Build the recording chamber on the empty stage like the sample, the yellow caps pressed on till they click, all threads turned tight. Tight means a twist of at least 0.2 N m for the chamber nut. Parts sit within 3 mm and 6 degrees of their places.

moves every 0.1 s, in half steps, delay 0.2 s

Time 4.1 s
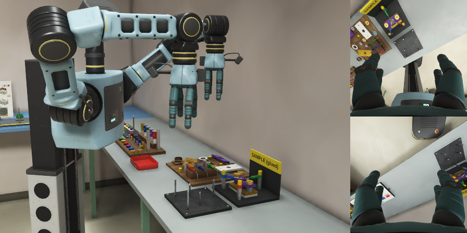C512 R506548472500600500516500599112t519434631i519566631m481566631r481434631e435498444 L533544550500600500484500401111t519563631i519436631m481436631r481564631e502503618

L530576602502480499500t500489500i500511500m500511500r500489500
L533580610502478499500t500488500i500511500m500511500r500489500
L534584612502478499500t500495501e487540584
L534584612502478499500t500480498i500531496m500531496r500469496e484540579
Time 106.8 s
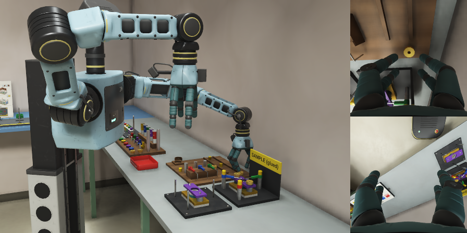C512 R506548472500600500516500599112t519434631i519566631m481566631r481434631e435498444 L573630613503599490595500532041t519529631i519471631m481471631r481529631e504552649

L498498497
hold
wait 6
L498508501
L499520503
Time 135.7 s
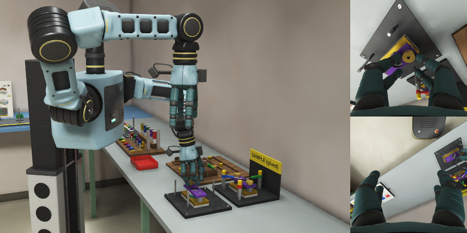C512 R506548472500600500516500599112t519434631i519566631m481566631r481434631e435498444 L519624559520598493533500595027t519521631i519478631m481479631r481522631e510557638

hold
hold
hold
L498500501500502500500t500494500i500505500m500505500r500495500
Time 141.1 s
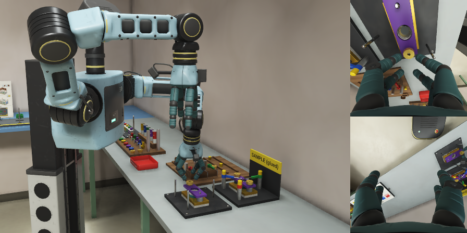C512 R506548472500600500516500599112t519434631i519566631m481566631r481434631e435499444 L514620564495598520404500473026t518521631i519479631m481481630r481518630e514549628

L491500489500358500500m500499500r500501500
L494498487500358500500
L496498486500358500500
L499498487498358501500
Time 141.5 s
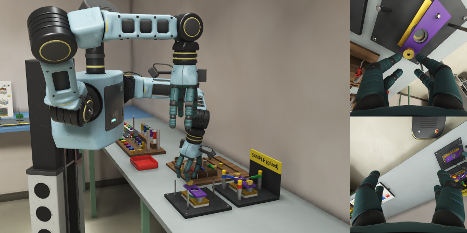C512 R506548472500600500516500599112t519434631i519566631m481566631r481434631e435498444 L511620562482598509454500411027t518521631i519478631m481479631r481521631e513551632

L501500487498358501500
L504500488498358501500
L507506488501358502500
L508512490501358502500e488506522
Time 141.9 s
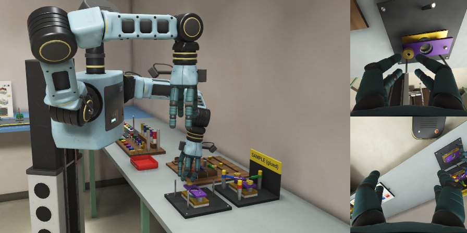C512 R506548472500600500516500599112t519434631i519566631m481566631r481434631e435498444 L511620559481598493534500406027t518521631i519478631m481479631r481521631e510553638

L511518491500358500500e491508515
L512522492500360500500e493512512
L511518495498378501500e495516503
L511512498498402501500e497514499
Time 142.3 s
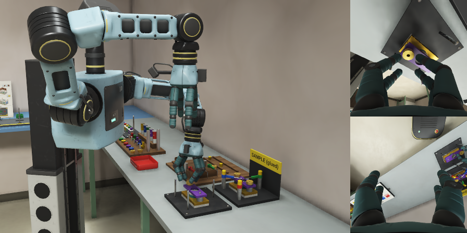C512 R506548472500600500516500599112t519434631i519566631m481566631r481434631e435498444 L513622557492598481592500460027t518521631i519478631m481479631r481521631e508554642

L507506500498438501500e499506498
L503502501500468500500
L498500501
hold
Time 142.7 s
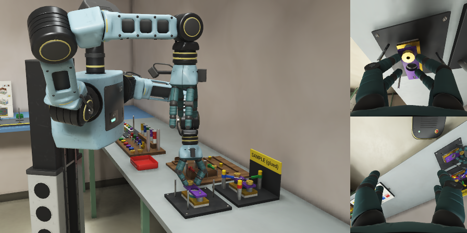C512 R506548472500600500516500599112t519434631i519566631m481566631r481434631e435498444 L516624556504598479598500520027t518521631i519478631m481479631r481521631e507556643

hold
hold
Lt500489500i500511500m500511500r500489500
Lt500491497i500515495m500515495r500486495
L498500501499502498500t500501500i500504500m500504500r500497500
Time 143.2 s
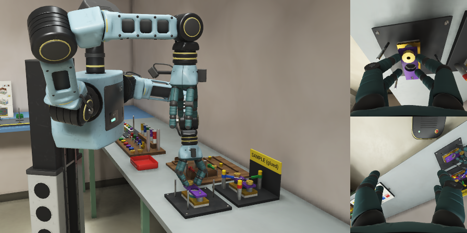C512 R506548472500600500516500599112t519434631i519566631m481566631r481434631e435498443 L516624556505598480597500525027t518521631i519478631m481479631r481521631e507556642

L496500500499510498500i500499499m500504500r500496500
L493500500500548500500t500502500m500500502r500500502
L488500500500588500500
L485500503500620500500t500492498i500514496m500510496r500490496
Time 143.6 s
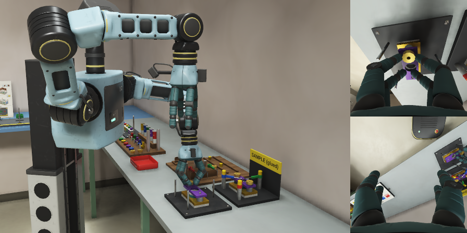C512 R506548472500600500516500599112t519434631i519566631m481566631r481434631e435498443 L515625556505598480597500524023t518520631i519481631m481487630r481513630e507556643

L483498506500632500500t500477490i500536481m500530481r500470481
L482498509500636500500t500466479i500550461m500543461r500457461
L486498511500636500500t500464476i500550455m500540459r500460459
L488498515499636498500t500464476i500551454m500540459r500460460e514490474
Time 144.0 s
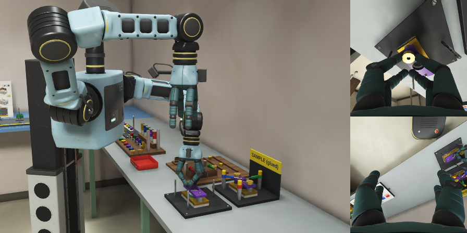C512 R506548472500600500516500599112t519434631i519566631m481566631r481434631e435498443 L513625557493598481594500467019t519518630i519482631m481495628r481506628e508556642

L489496516499636498500t500465477e516490469
L493496519499636498500e516488469
L496496519500638500500e515492464
L500496519500638500500e515488464
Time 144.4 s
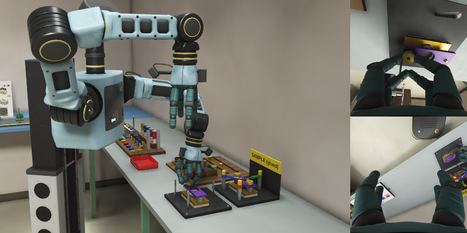C512 R506548472500600500516500599112t519434631i519566631m481566631r481434631e435498444 L511625559481598491543500410017t519517629i519483631m481496627r481505627e510554638

L503498519500636500500e513488468
L506498517497636499500e511488469
L510498515497636499500e510484475
L513496513500636500500
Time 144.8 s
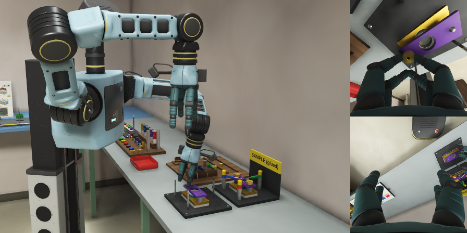C512 R506548472500600500516500599112t519434631i519566631m481566631r481434631e435498444 L510625562480598507466500406017t519517629i519483631m481496627r481505627e513553632

L514496510500634500500
L514496507500624500500
L513498506498608501500
L511498502498586501500
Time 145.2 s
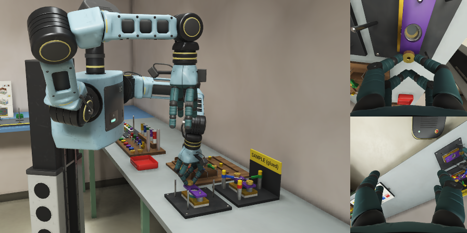C512 R506548472500600500516500599112t519434631i519566631m481566631r481434631e435499444 L513625564491598519410500457017t519517629i519483631m481496627r481505627e514550628

L507498500500564500500
L504496500500538500500
hold
L500498500498506501500
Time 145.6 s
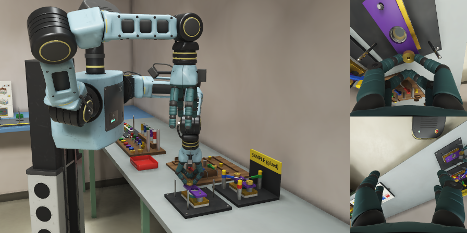C512 R506548472500600500516500599112t519434631i519566631m481566631r481434631e435499444 L515625565502598521401500510017t519517629i519483631m481496627r481505627e515549627

hold
hold
hold
L504496500500534500500
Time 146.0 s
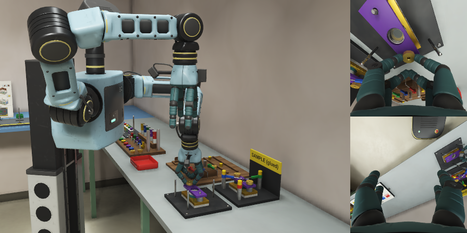C512 R506548472500600500516500599112t519434631i519566631m481566631r481434631e435499444 L515625565504598521402500519017t519517629i519483631m481496627r481505627e515548627

L508496497500566500500
L509496496500584500500
L508496495498578501500
L505496497498554501500
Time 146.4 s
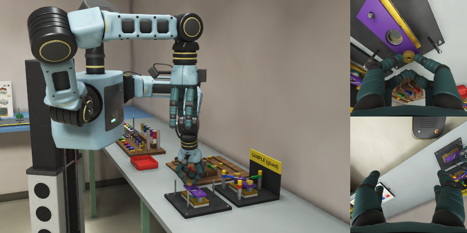C512 R506548472500600500516500599112t519434631i519566631m481566631r481434631e435499444 L516625565507598520406500533017t519517629i519483631m481496627r481505627e515548627

hold
hold
hold
Lt499465478i500550453
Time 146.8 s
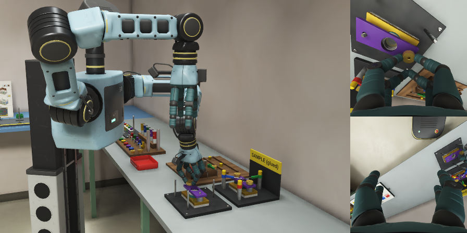C512 R506548472500600500516500599112t519434631i519566631m481566631r481434631e435499444 L517625564514598516423500564017t519517629i519483631m481496627r481505627e514546627

hold
L500496500500512500500
L503496498500532500500
L504496495500548500500
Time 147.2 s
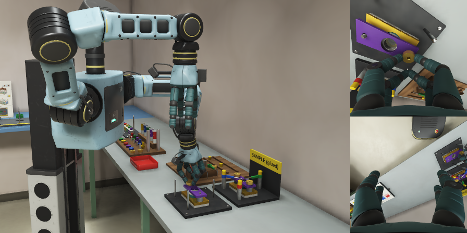C512 R506548472500600500516500599112t519434631i519566631m481566631r481434631e435499444 L517625564514598516424500565017t519517629i519483631m481496627r481505627e514546628

L504496495498554501500
L502496496498544501500
hold
hold
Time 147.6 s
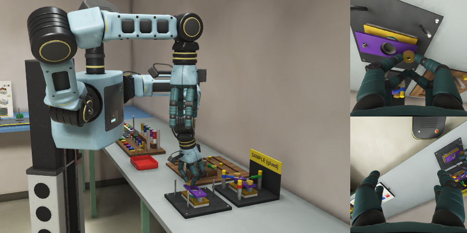C512 R506548472500600500516500599112t519434631i519566631m481566631r481434631e435499444 L518625563517598512443500582017t519517629i519483631m481496627r481505627e514546628

hold
hold
L499496498500516500500
L501496497500528500500
L501496497500526500500
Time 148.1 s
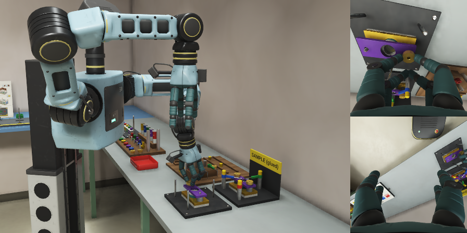C512 R506548472500600500516500599112t519434631i519566631m481566631r481434631e435499444 L518625563518598510449500586017t519517629i519483631m481496627r481505627e514545629

hold
hold
hold
Lt500473486i501544468m500533472r500467473
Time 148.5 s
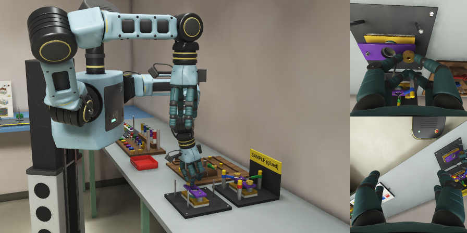C512 R506548472500600500516500599112t519434631i519566631m481566631r481434631e435499444 L518625562520598508460500592017t519517629i519483631m481496627r481505627e514545629

Lt500490497i500518493m500513493r500487493
Lt500501500i500499500m500499500r500501500
Lt499503500i500497500m500497500r500503500
Lt499504500i500495500m500495500r500505500
Lt499507501i500494500m500487502r500513502
Lt500508501m500486503r500514503
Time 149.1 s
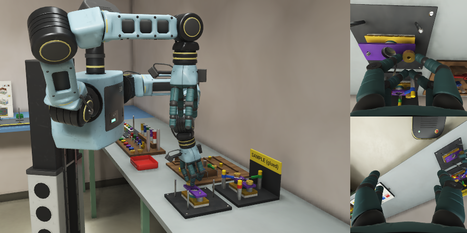C512 R506548472500600500516500599112t519434631i519566631m481566631r481434631e435499444 L519624562519598508460500592023t519520630i519481631m481493628r481507628e514544629

Lt500503501i500498500m500487503r500512503
L498496501t500499501r500508502
L499480503500498500500t500497500m500495501
L500460507500490500500
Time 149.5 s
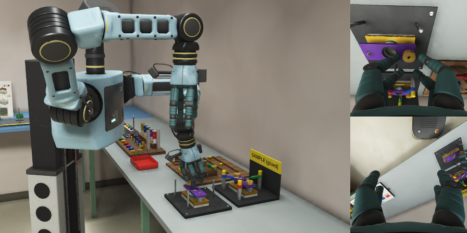C512 R506548472500600500516500599112t519434631i519566631m481566631r481434631e435499444 L519624562519598508461500592035t519527631i519476631m481481630r481519630e514544629

L505452516502466499500e497472507
L508454528502440499500m500499500r500501500
L514470536502416499500
L517486541503402498500
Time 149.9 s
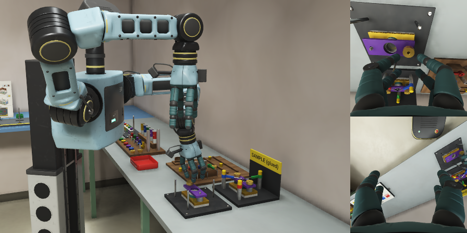C512 R506548472500600500516500599112t519434631i519566631m481566631r481434631e435498444 L519620563519598509455500589032t519524631i519476631m481477631r481523631e513542631

L519498545503394498500
L519502545503394498500
L518502546503394498500
L519502547504394500500
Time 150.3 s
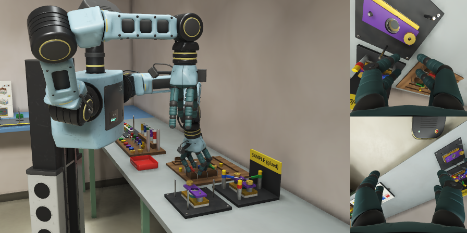C512 R506548472500600500516500599112t519434631i519566631m481566631r481434631e435498443 L522616570512597519416500555032t519524631i519476631m481476631r481524631e513541633

L519502547504394500500
L519504547504394500500e488506526
L519504547504394500500e488506526
L520504549506394501500e484506531
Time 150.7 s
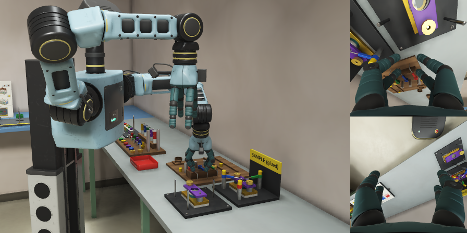C512 R506548472500600500516500599112t519434631i519566631m481566631r481434631e435498443 L525616577499597524400500496032t519524631i519476631m481476631r481524631e511543637

L520502549504394502500e483506532
L520502549504394502500
L521502548502394503500
L519502547502394503500
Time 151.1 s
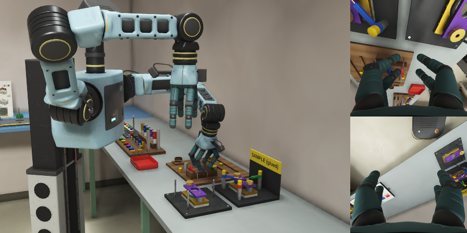C512 R506548472500600500516500599112t519434631i519566631m481566631r481434631e435498443 L528617585483596521421500439032t519524631i519476631m481476631r481524631e509544642

L517504549502394503500
L517502549502394503500
L518502550501394502500
L518502550499394503500e459498550
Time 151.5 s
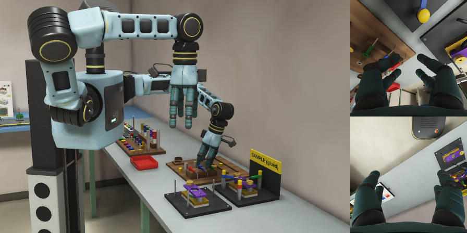C512 R506548472500600500516500599112t519434631i519566631m481566631r481434631e435499444 L531618593472596508471499404032t519524631i519476631m481476631r481524631e504546649

L517502549499394503500
L515502550499394503500
L515504550498394504500
L515504550498394504500
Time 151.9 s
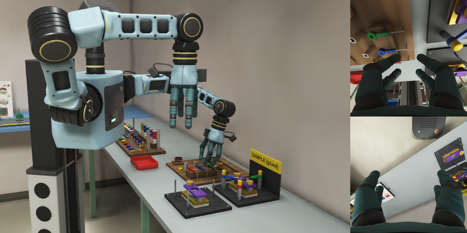C512 R506548472500600500516500599112t519434631i519566631m481566631r481434631e435498444 L534618601471595490532500405032t519524631i519476631m481476631r481524631e497546658

L514502548498392504500
L514502548497394502500
L513502546498394501500
L514502548497394499500
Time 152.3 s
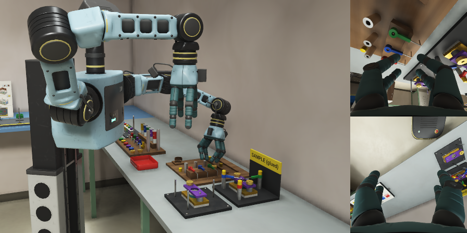C512 R506548472500600500516500599112t519434631i519566631m481566631r481434631e435498443 L537619608480594473581500441032t519524631i519476631m481476631r481524631e488547666

L513502546496394500500
L513502546496394500500
L514502544496394500500
L514502544497392499500
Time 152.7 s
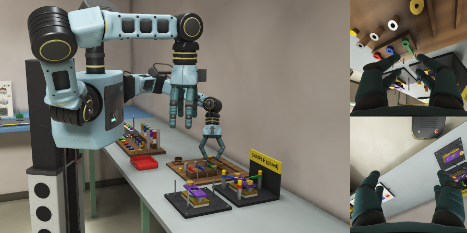C512 R506548472500600500516500599112t519434631i519566631m481566631r481434631e435498444 L540620616500594465600500499032t519524631i519476631m481476631r481524631e476547672

L514504544496392498500
L514502544498392497500
L514502544498394497500
L514502541498394497500
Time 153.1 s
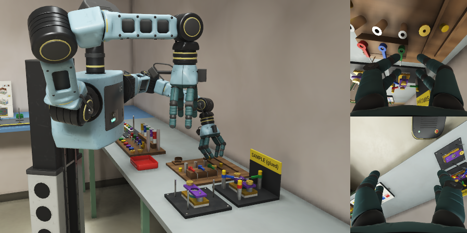C512 R506548472500600500516500599112t519434631i519566631m481566631r481434631e435498444 L543620624521593470582500558032t519524631i519476631m481476631r481524631e467547676

L515502542498392497500
L516504540498394497500
L514518536500404496500
L512532530500420496500
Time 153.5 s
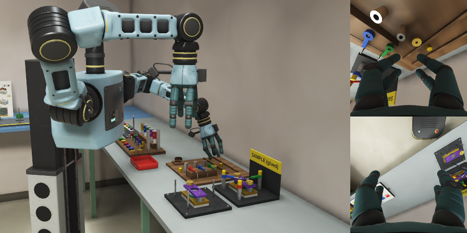C512 R506548472500600500516500599112t519434631i519566631m481566631r481434631e435498444 L546621632536592487534500594032t519524631i519476631m481476631r481524631e464547677

L507542519501446497500
L502540511502470499500
L499526503500488500500
L498512501
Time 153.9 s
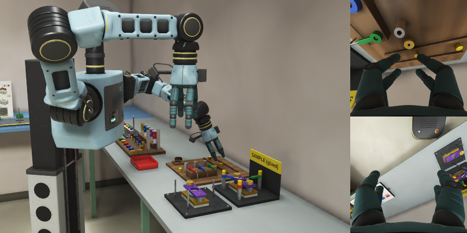C512 R506548472500600500516500599112t519434631i519566631m481566631r481434631e435498444 L549625637540591506486500599032t519524631i519476631m481476631r481524631e468548676

hold
hold
hold
hold
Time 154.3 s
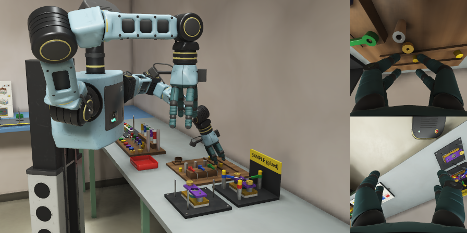C512 R506548472500600500516500599112t519434631i519566631m481566631r481434631e435498444 L549629638540591508480500598032t519524631i519476631m481476631r481524631e470549675

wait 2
L497508499499496506500
L499518498498490511500
L498526497498490511500
L499526498498492508500
L496522498
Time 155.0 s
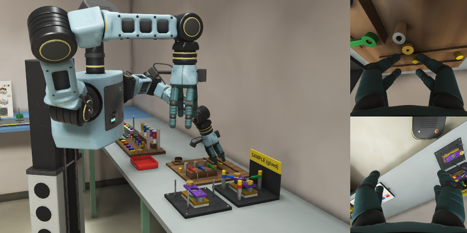C512 R506548472500600500516500599112t519434631i519566631m481566631r481434631e435498444 L549630638537592508479500598032t519524631i519476631m481476631r481524631e471549675

L497516499
L497510499
hold
hold
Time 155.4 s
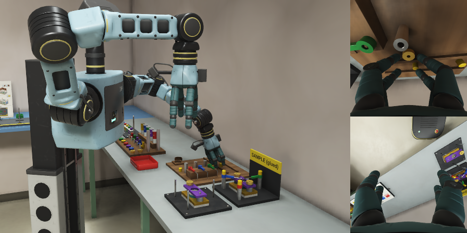C512 R506548472500600500516500599112t519434631i519566631m481566631r481434631e435498444 L549634638534594508475500597032t519524631i519476631m481476631r481524631e474550673

hold
hold
Lt500495500i500505500m500506500r500495500
hold
Li500505500r500495500
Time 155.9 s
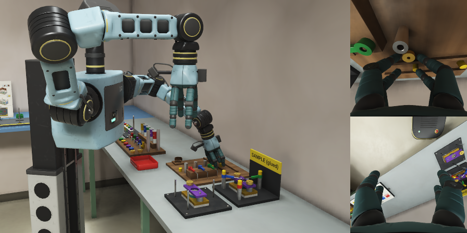C512 R506548472500600500516500599112t519434631i519566631m481566631r481434631e435498444 L549635638533594508475500597032t519524631i519476631m481476631r481524631e474551673

Lt500495500i500505500m500506500r500495500
Lt499500500i500501500r500495500
Lt500496499i500508498m500507498r500493498
Lt500491496i500515494m500513494r500487494
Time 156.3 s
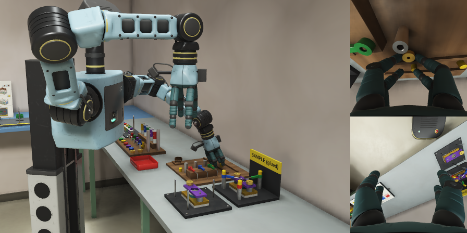C512 R506548472500600500516500599112t519434631i519566631m481566631r481434631e435498444 L549635638534594508475500597022t519519631i519480632m481483631r481518631e474551673

Lt500487495i500520492m500517492r500483492
L497494499
L497488499t500487495i500520492
L498472497
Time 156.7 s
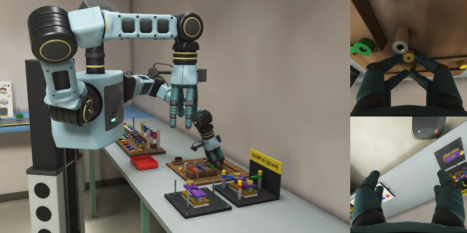C512 R506548472500600500516500599112t519434631i519566631m481566631r481434631e435498444 L549635638534594508475500597020t518518630i519482631m481494627r481507627e474551673

L496456493500502500500t500487496
L493442474500510500500
L486436445500520500500
L478444410500530500500
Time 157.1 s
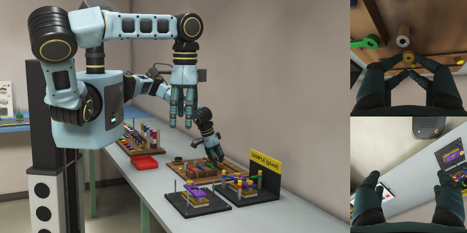C512 R506548472500600500516500599112t519434631i519566631m481566631r481434631e435498444 L548630637534594508476500597019t518517630i519482631m481494627r481506627e473550674

L470460384500538500500
L466472370500544500500
L465480363500546500500
L464482362500548500500e564504466
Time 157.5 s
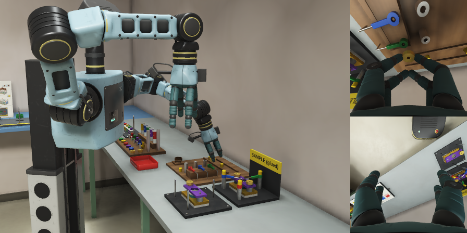C512 R506548472500600500516500599112t519434631i519566631m481566631r481434631e435498444 L545622622535594502493500600019t518517631i519482631m481494627r481506627e473549674

L464482362500548500500e569502460
L464482362500548500500e574502452
L464482362498548501500e576506444
L464482362498548501500e578504436
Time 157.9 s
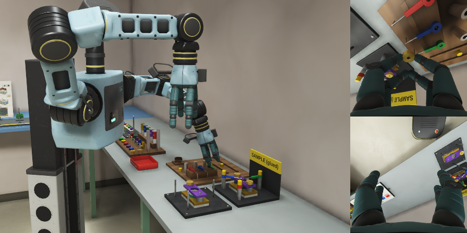C512 R506548472500600500516500599112t519434631i519566631m481566631r481434631e435498444 L540619599534594494520499598019t518517631i519482631m481494627r481506627e483550669

L464482362498548501500e578502426
L465482361498548501500e577500417
L465482361497546499500e573500410
L464482362497548499500
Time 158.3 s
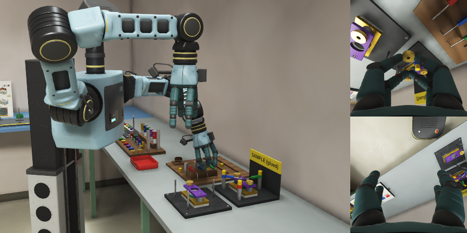C512 R506548472500600500516500599112t519434631i519566631m481566631r481434631e435498444 L534616576531594485546499589019t518517631i519482631m481494627r481506627e496550659

L465482363499548498500
L466492372500544500500
L470508386498538501500
L476524415498530501500
